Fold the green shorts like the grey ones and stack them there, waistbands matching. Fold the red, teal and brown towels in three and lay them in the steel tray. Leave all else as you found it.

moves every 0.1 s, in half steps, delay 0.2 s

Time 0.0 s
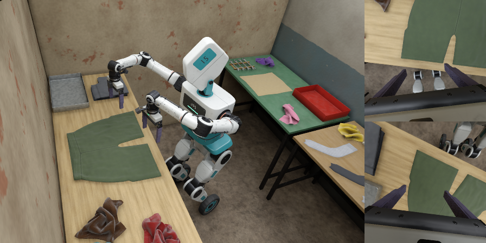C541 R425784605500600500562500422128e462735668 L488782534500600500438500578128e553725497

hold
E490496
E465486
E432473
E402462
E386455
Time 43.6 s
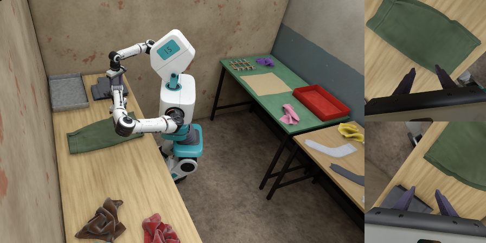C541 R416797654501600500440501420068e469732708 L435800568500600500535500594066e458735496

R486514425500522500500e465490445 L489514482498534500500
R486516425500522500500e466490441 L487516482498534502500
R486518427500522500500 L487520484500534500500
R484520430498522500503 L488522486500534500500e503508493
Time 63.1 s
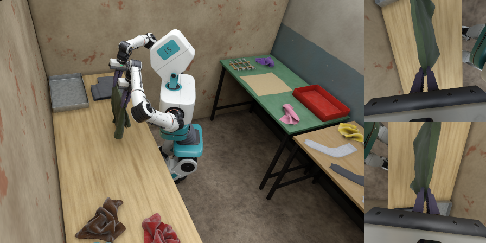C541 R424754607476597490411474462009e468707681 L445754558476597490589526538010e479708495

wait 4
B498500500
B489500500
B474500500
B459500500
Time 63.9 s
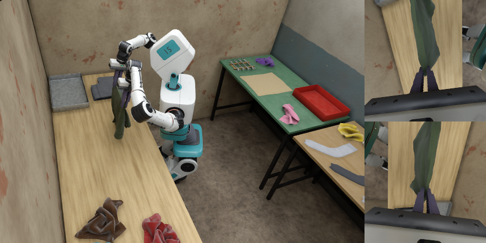C541 R424754607476597490411474462009e469707681 L445754558477597490589526538010e479708495

B450500500
B446500500
B449500500
B458500500
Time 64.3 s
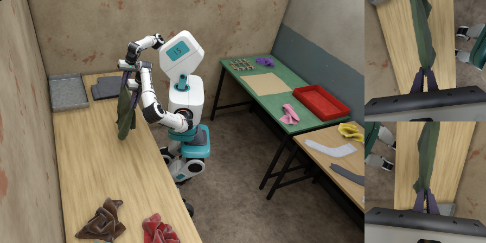C541 R441754607476597490411474462009e485707681 L461754558477597490589526538010e495708494

B471500500
B487500500
B498500496
B502500490
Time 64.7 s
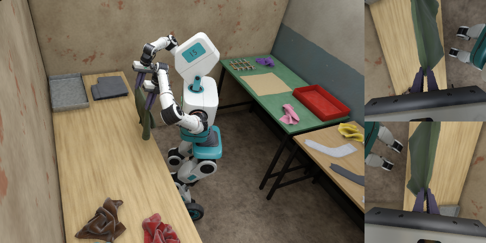C541 R460753607476596490411474462009e504707681 L481754558476597490589526538010e514708494

B502500482
B501500473
B499500465
R501500504 B499500458
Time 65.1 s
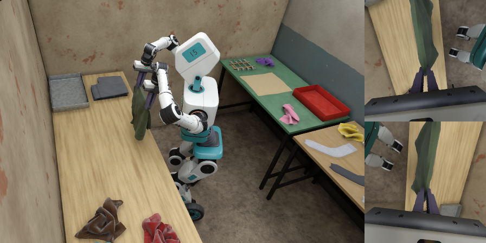C541 R460754610476597491410474465009e506707683 L480754561476597491590525535010e511708496

L500498502 B499500451
B500500444
B500500438
B500500433
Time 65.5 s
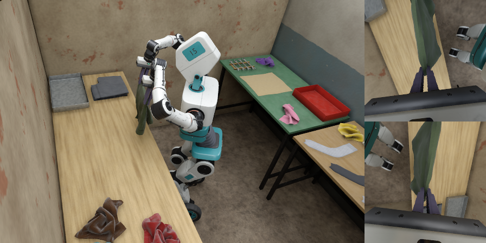C541 R463754624475597494406474477008e518707690 L476754572475597494594526524010e499708504

B500500429
R501498502 B500500426
B500500423
B500500421
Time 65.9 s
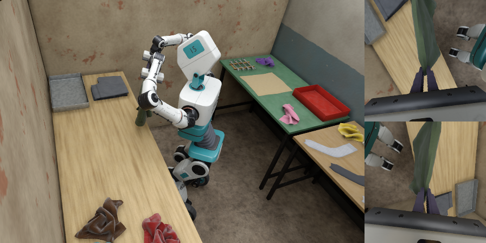C541 R471754645474597499404474496008e538707699 L473754592475597499597526504010e482708520

B500500420
B500500419
B500500420
B500500422
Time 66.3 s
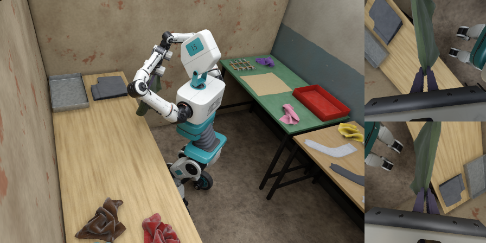C541 R485754667475597505405474520008e564707703 L474754615475597505595526481010e466708544

B500500424
B500500427
B500500432
B500500437
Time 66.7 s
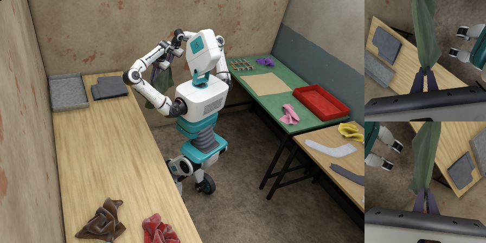C541 R505754685477597511413474542008e590707701 L482754637477597511587526458010e456708570

B500500442
R500500500 B500500448
B500500455
B500500462
